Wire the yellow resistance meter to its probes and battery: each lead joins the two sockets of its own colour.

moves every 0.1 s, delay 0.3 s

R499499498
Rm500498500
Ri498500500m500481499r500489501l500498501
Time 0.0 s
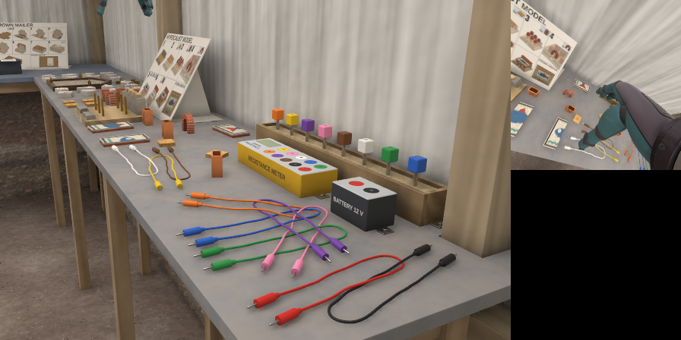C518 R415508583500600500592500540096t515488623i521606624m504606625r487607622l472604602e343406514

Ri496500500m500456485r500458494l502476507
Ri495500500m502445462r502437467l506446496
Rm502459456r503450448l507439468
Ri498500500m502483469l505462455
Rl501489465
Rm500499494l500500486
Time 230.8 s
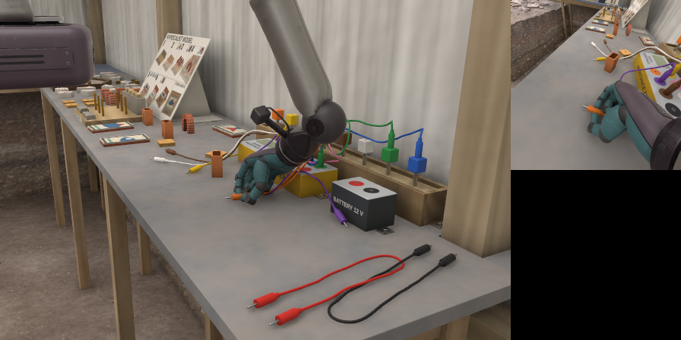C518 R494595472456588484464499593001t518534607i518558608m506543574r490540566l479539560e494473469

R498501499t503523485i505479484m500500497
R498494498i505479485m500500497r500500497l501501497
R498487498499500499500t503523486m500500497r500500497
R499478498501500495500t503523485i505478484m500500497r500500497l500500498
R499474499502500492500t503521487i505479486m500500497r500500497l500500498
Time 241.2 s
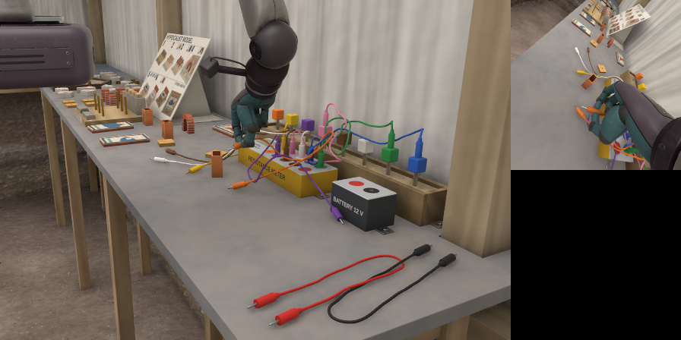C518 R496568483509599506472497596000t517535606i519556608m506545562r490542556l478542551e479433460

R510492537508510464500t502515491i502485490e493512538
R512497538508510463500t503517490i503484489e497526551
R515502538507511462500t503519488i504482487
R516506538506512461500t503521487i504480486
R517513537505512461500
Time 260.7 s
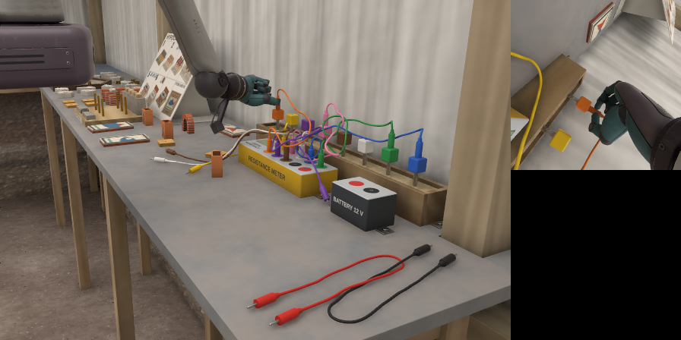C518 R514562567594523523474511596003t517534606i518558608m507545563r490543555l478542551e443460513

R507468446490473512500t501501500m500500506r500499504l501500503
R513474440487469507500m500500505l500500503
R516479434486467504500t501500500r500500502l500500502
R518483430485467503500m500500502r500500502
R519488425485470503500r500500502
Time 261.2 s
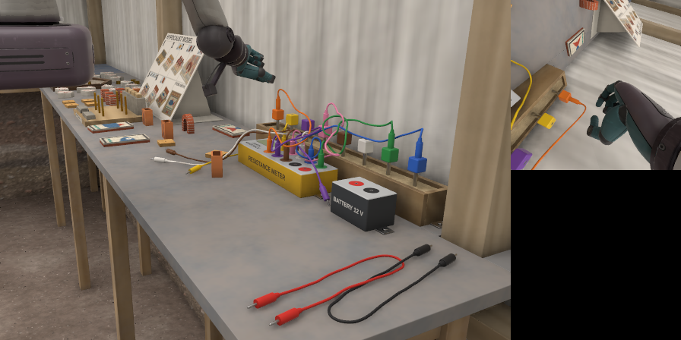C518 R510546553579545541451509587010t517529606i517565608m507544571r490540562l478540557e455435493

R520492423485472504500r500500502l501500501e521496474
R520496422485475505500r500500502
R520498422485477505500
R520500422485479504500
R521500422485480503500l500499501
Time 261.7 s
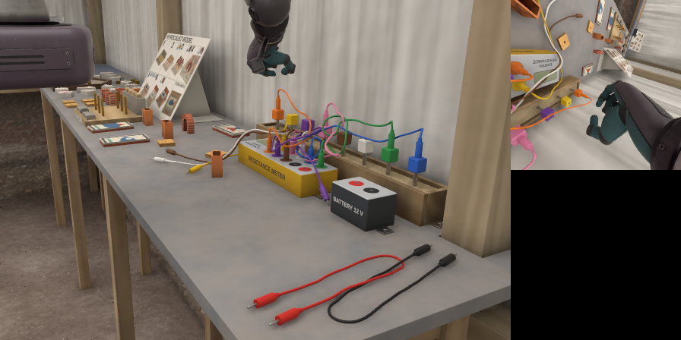C518 R517541526555558560419520555010t518529606i517565608m507544574r490540565l479540559e464429479

R520504422486481502500
R520509424486482502500
R519519427487483501500
R518528431489485500500
R516539436490487499500
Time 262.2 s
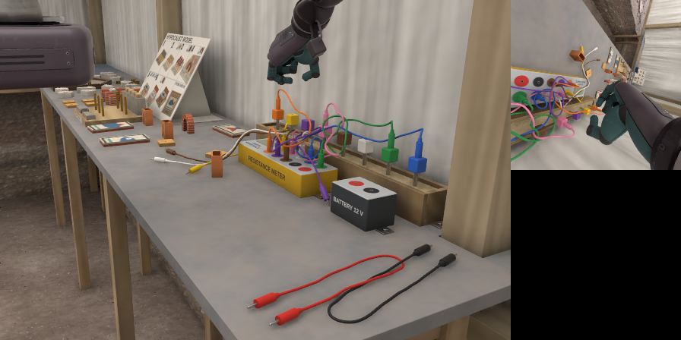C518 R525542492533573560406525521010t518529606i517565608m507544574r490540566l479539560e474434473

R514547442491488499500
R511554452491488499500
R508558461491488498500
R504554472492489498500
R502545481494491498500
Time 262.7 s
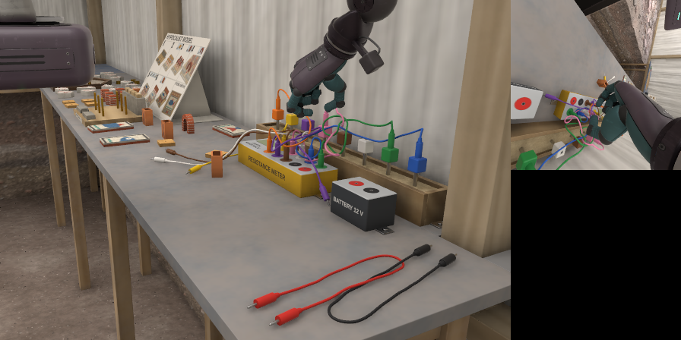C518 R532556469523581554404527500010t518529606i517565608m507544574r490540566l479539560e487449468

R500529489496494498500
hold
hold
hold
hold
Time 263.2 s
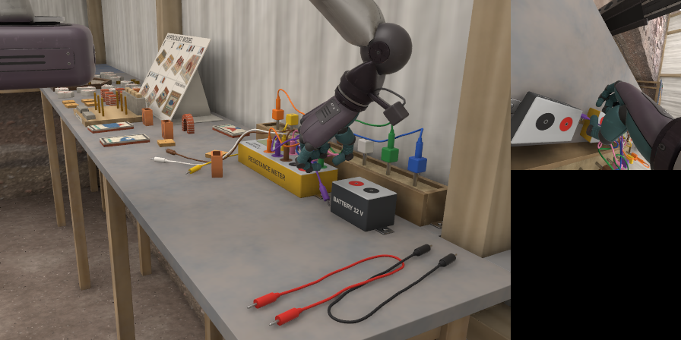C518 R534575459517585550405528485010t518529606i517565608m507544574r490540566l479539560e492462468

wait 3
R499500500
hold
hold
R501503505498497504500
R503507511496494508500
R504512516494490512500
R505515519493489513500
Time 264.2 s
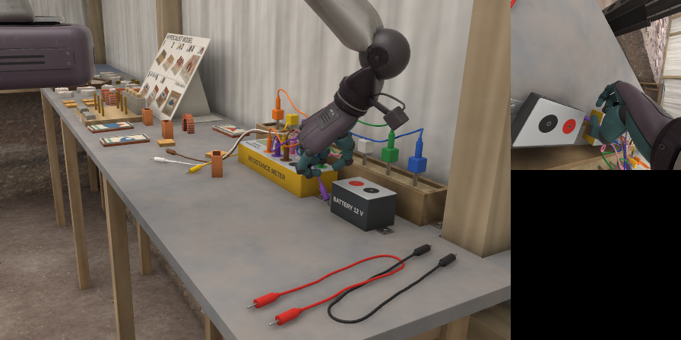C518 R534576459515586549405527483010t518529606i517565608m507544574r490540566l479539560e492463468

R503516519493489513500
R502518518494491511500
R500520516496493507500
R499522513498496504500
R498522511
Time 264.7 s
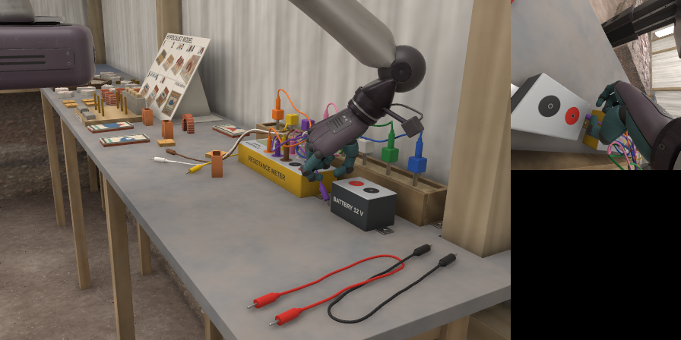C518 R535582466495591542405509469010t518529606i517565608m507544574r490540566l479539560e494478471

R497521509
R498515506
hold
hold
hold
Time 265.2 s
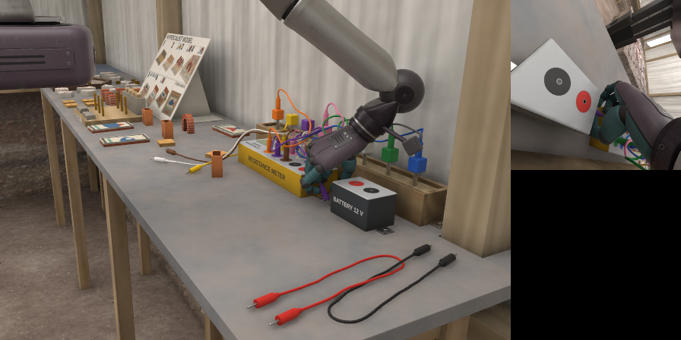C518 R534591471490591540406505465010t518529606i517565608m507544574r490540566l479539560e495488471

hold
Rt500505500i501495500
hold
Ri501495500
Ri501495500
Rt500501500i500495500
Rt500497499i500499499
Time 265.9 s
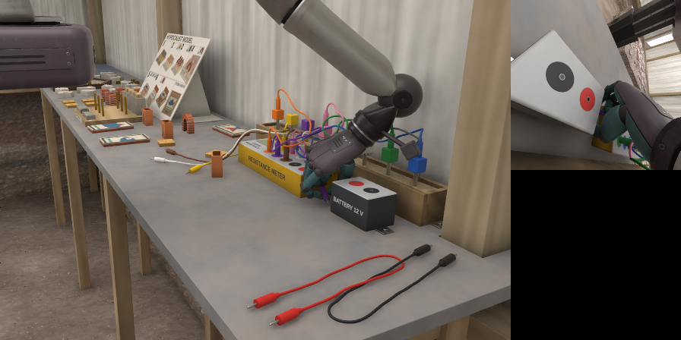C518 R534592471490591540406505465003t518534606i518560608m507544574r490540566l479539560e495488471

Rt501506496i501493495m500500499r500500499l500501498
Rt502515492i503487491m500500497r500500497l501500497
Rt503520489i504483488l501500497
Rt502518490i503484490m500500497r500500497l501501497
R499495499t502519490i504482489m500500497r500500497l501500497
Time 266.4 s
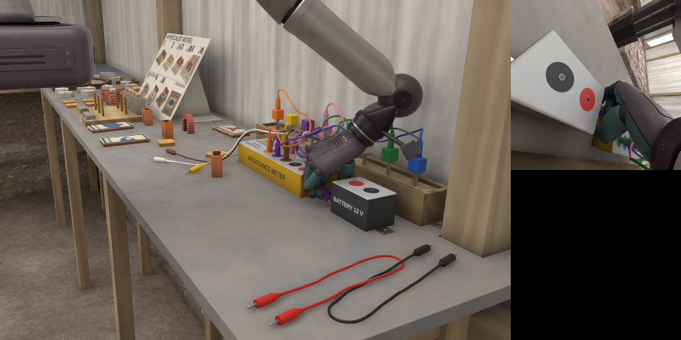C518 R534592471490591540406505465000t518535605i519556607m507544573r490540565l479539558e495488471

R499488499m500500497r500500497l500500498
R497478499m500500497r500500497l500500498
R494471499t503518489m500500497r500500497l500500498
R492467499
R491467498m500500497r500501498l500501498
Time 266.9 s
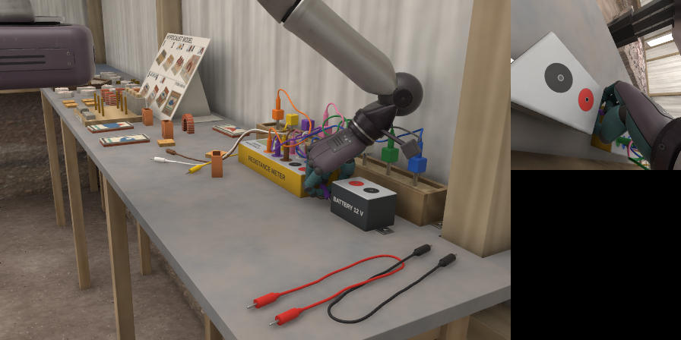C518 R534589471490591540406505465000t517536605i519556607m507544568r490540560l479539554e494486472

R492473498
R494483498
Ri504482487m500501498r499501499l500501499
hold
hold
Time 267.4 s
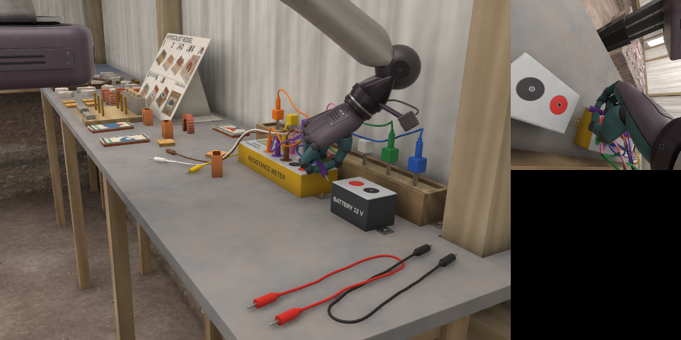C518 R531578471491591540406505465000t518536605i519556607m507544564r490541557l479540552e492474475

Rr500502499
hold
R500493501501502501500
R500481504504507502500
R500465509507514503500
R499452516511521504500
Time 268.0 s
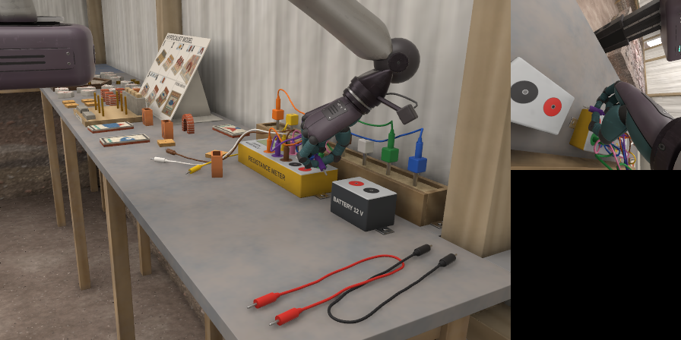C518 R531576471490591540406505466000t518536605i519556607m507545563r490543556l478541551e491474475

R498447524515526504500
R497449532517530504500
R496455537519532503500
R496462542519533501500
R497469546520533499500
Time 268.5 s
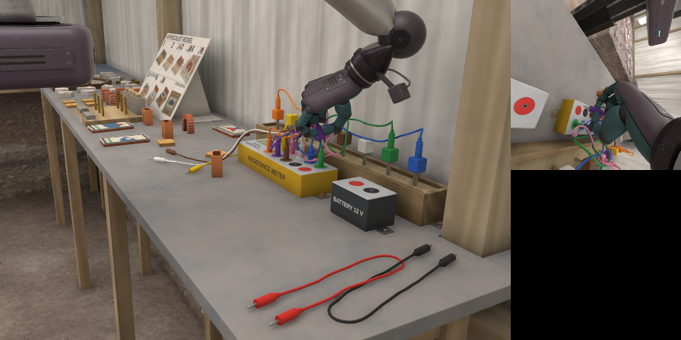C518 R531559479500584555400503495000t518536605i519556607m507545563r490543556l478541551e490460470

R498476549519533497500
R498484552519533495500
R499490555518534494500
R499495557517534492500
R500499557516534491500
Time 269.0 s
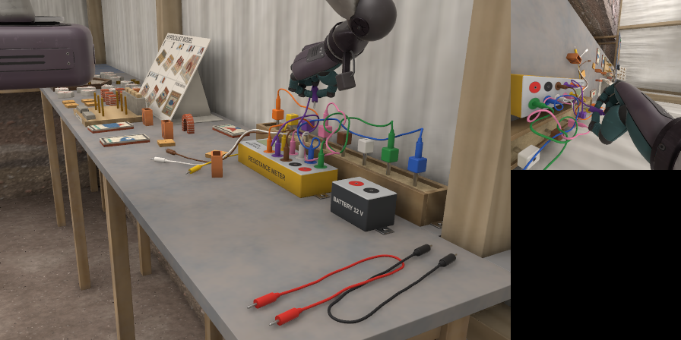C518 R531546499531566569409500541000t518536605i519556607m507545563r490543556l478541551e484444468

R500504557515534489500
R500509556513535488500
R501517554511535488500
R501526550509535488500t503519489i504480487
R501534539507529489500
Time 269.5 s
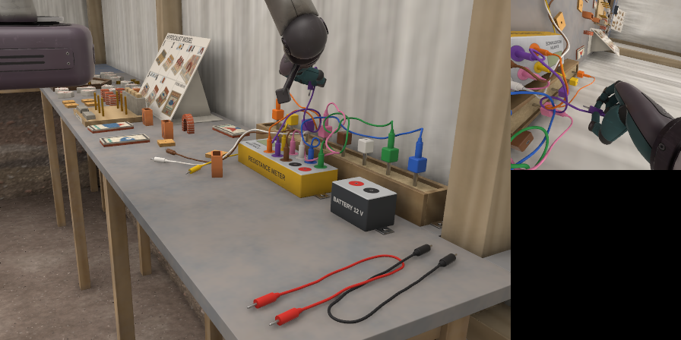C518 R533545523569544557439495579000t518536605i519556607m507545563r490543556l478541551e479440472

R500537524505520489500
R499531510503511491500
R499520502
R499508500501501497500
hold
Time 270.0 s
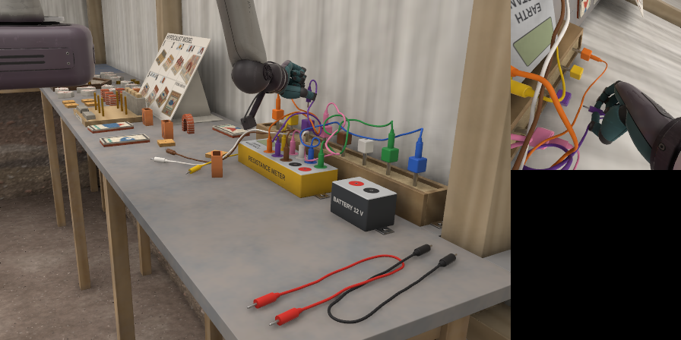C518 R535557537592527530471493595000t518536605i519556608m507545563r490543556l478541551e479455485

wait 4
R500500498
R500500497
hold
hold
hold
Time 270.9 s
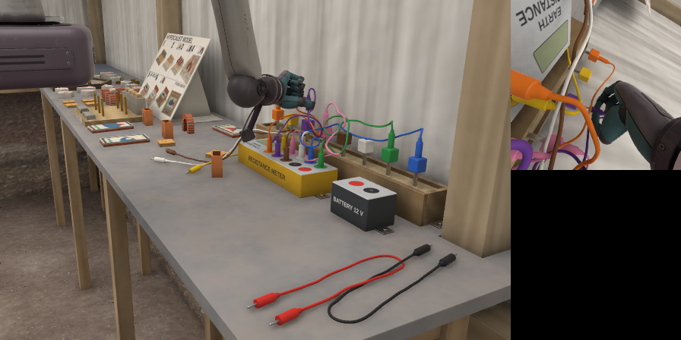C518 R535559537592525530471493595000t518536605i519556608m507545563r490543556l478541551e480458486

R499502499
R499505499500500499500
R499509499
R500510499
R500508499
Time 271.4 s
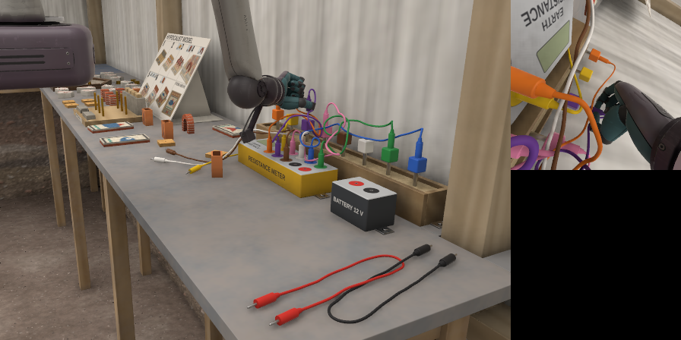C518 R535559536592525530471493595000t518536605i519556608m507545563r490543556l478541551e480459486

hold
hold
hold
R500505497t504521487i505479485
R500510496t504522486i505478484
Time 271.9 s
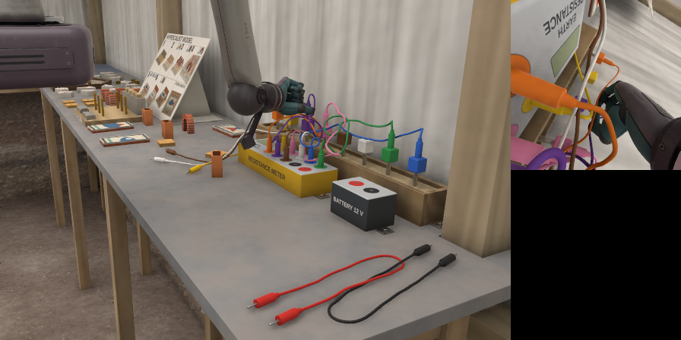C518 R535562537592524530471493595000t517536605i519556608m507545563r490543556l478541551e481462487

R500513495
R500514495
R500515494
R500513494
R499513494
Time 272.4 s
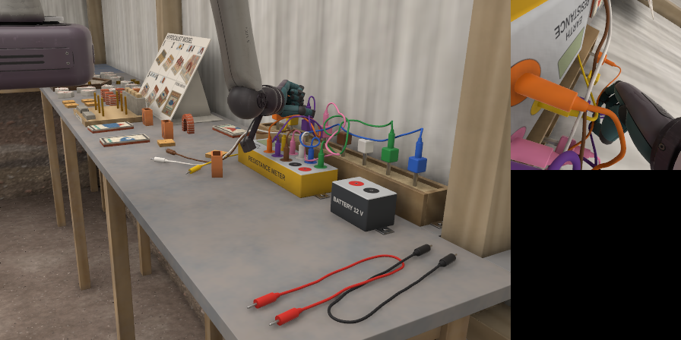C518 R535564536592524530470493595000t517537605i519556608m507545563r490543556l478541551e481464487

R499511495
R499506497
R498501499
R498500499
hold
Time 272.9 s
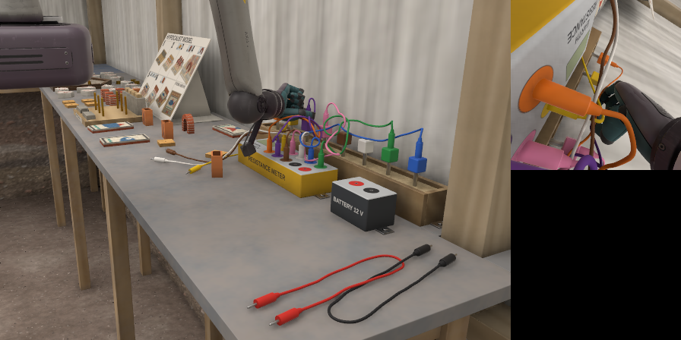C518 R535565536592524531471492595000t514537604i518557608m507545563r490543556l478541551e482466487

hold
R499501498
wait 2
R498501498t505519488i505479485m500500501r500500501l500500501
R496500498t503509495i502490492m500499505r500499502l500500503
R488494495499500501500t502497501i500503498m499499509r500499505l501498507
R479486492497501504500t502493502i499508500m499501508r500498505l500499505
R474470488494503510500t502492502i499508500m500500506
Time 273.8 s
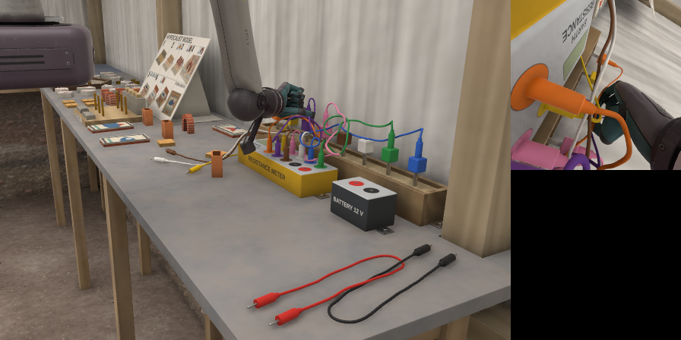C518 R535565537592524530471493595000t516537605i518556608m507545563r490543557l478541551e481464488

R476457484491507517500t501493502r500500502l500500502
R486457478491515522500t500497500i500502500r500500502
R494465472493523523500t500500499m500500501r500500502
R502475467497529522500t500501499i500499500r500500502l501500501
R506481465500532520500r500500502
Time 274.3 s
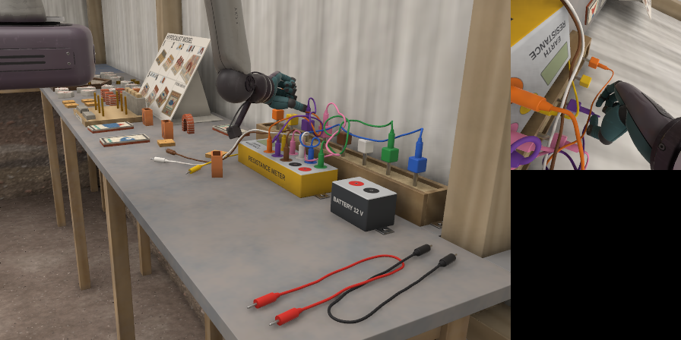C518 R527556533590537524476497597011t518528607i517565608m507544573r490541562l478540558e474444484

R509485464502534518500
R510488464504534517500r500499501l500499501
R510488464506534516500r500499501
R511489464508534515500
R512489462509535515500
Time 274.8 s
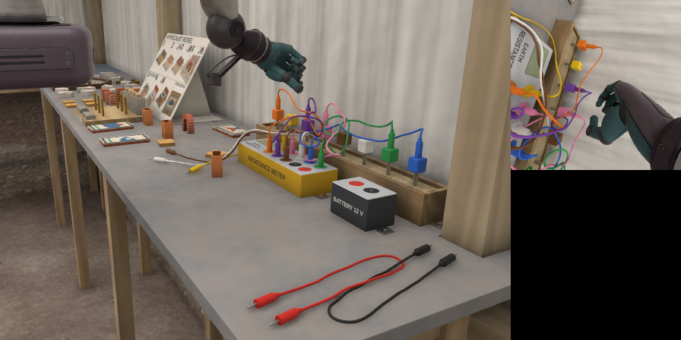C518 R529548518576563487518498598010t518529606i517565608m507544574r490541565l479540559e464428479

R512490461511534514500
R513491458512534513500
R514492455514534513500
R515493451515533512500
R515495448516532511500
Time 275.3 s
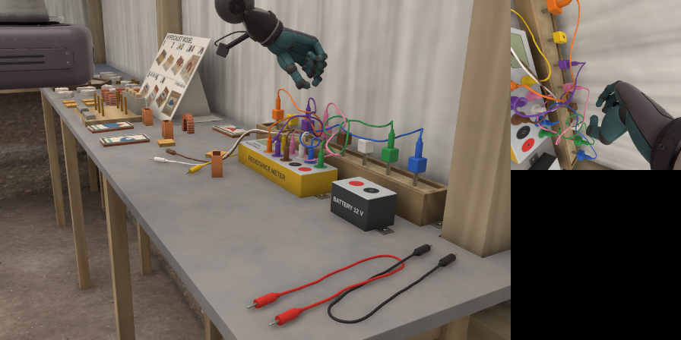C518 R533544500545582464566496575010t518529606i517565608m507544574r490540566l478539560e458422477

R516497443518532510500e510496482
R518498441519532509500e515497476
R519499438520532507500e519497470
R518500438520531505500
R517500438521531503500
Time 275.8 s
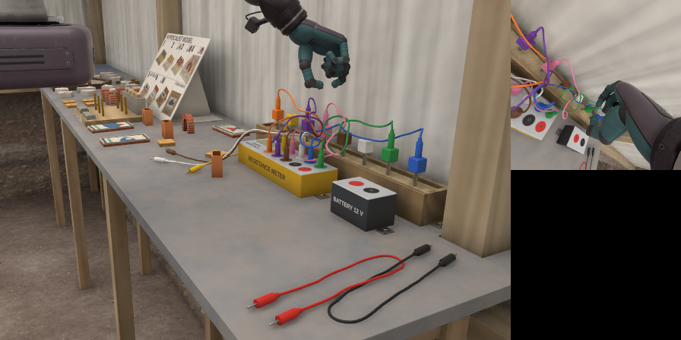C518 R539543479514595472593496535010t518529606i517565608m507544574r490540566l478539560e459420471

R517501438521531501500
R517504438521532499500
R518510438521532498500
R517521439520532496500
R517532440519531494500
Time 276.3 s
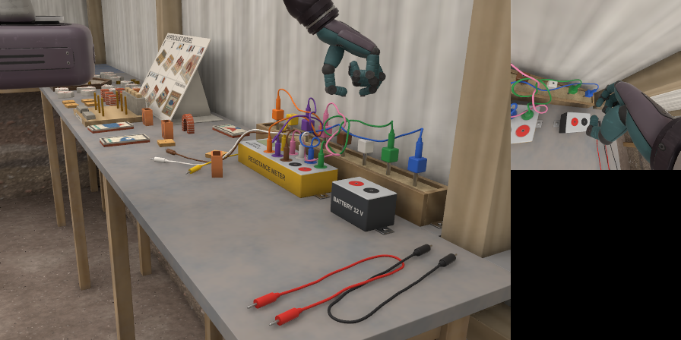C518 R545543458503600495600497495010t518529606i517565608m507544574r490540566l478539560e468419452

R516544443517529493500
R515552447515527492500e532553420
R514559452513525492500e529562427
R512562456512524491500
R509564462512522490500
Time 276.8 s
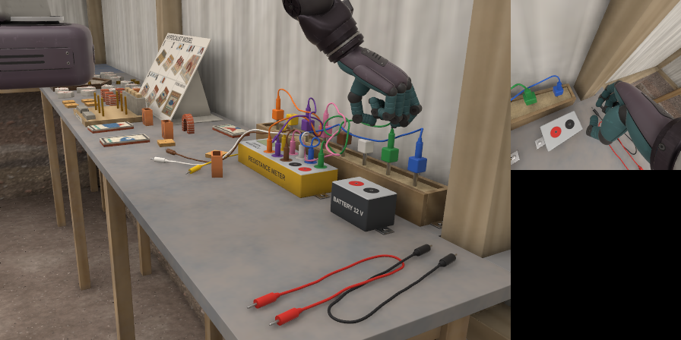C518 R554557432513597521586499449010t518529606i517565608m507544574r490540566l478539560e481431421

R507564467511520489500
R504556475509516490500
R502545483507512491500
R500527491505507494500
hold
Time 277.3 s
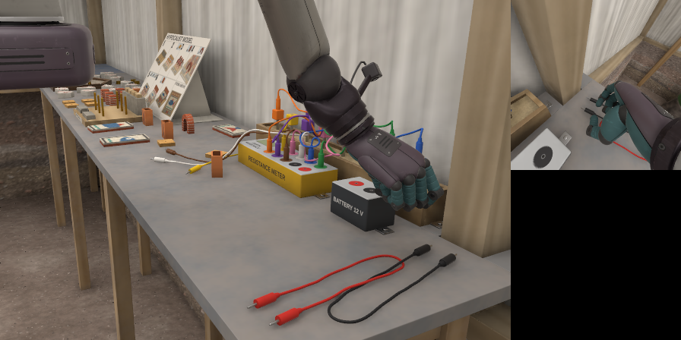C518 R559583417533590529566500425010t518529606i517565608m507544574r490540566l478539560e489460397

R499503499
hold
hold
hold
hold
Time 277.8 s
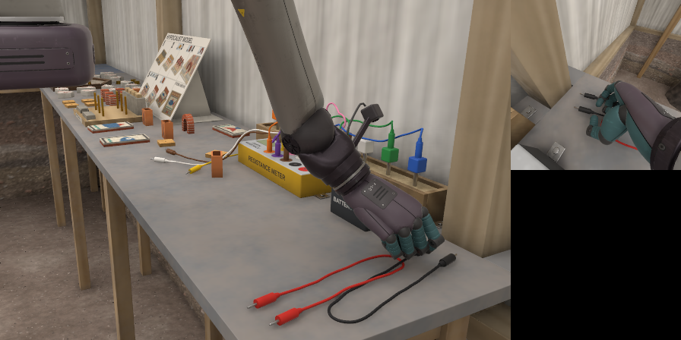C518 R560590415540586531561500421010t518529606i517565608m507544574r490540566l478539560e489469392

hold
R498499501
R498499502
hold
R499499501
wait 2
R503502503500498500500
R508506506500496500500
R512510509499495500500
